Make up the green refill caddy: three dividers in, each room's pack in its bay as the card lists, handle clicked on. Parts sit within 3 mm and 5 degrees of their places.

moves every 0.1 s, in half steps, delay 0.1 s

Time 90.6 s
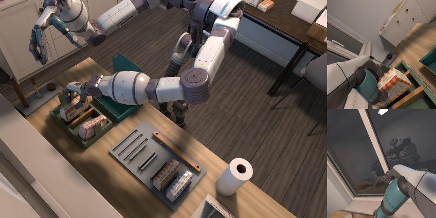C554 R428661421556556439433487427119t521486652i530630654m506630655e430731536 L416771443470593479578512438031t522470653i534418655m509419655e555687413

L500552500e492524507
L500554500
L498546501
L501538502
L501530502
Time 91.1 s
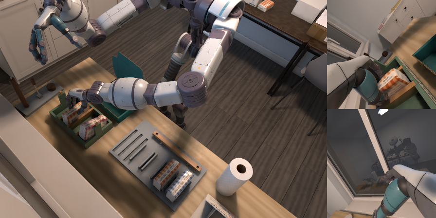C554 R428661421556556439433487427119t521486652i530630654m506630655e430731536 L416785443470593479578512438031t522470653i534418655m509419655e553696414

L502514499t500501500i500498500m500497500
L503506498t500506500i500491500m500490500
L504502495t500510500i500487500m500486500
Lt500509500i500488500m500488499
L503502496i500493500
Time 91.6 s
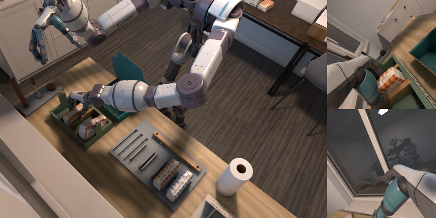C554 R428661421556556439433487427119t521486652i530630654m506630655e430731536 L417788443470593479578512438049t521477653i534407655m509408655e554697414

Li500498500
L502498499
L501498502
L505498504504500495500
L510500510509502491500e498500501
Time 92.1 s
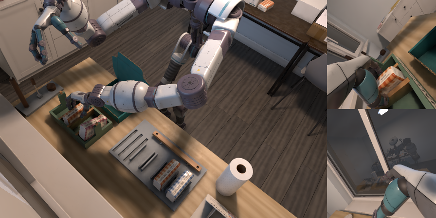C554 R428661421556556439433487427119t521486652i530630654m506630655e430731536 L417788442470593479578512438057t521481653i534403655m509403654e554697414

L512498514512504489500e498504501
L511496516512504489500
L512498518513502486500
L511496516513502486500
L511496515514504488500
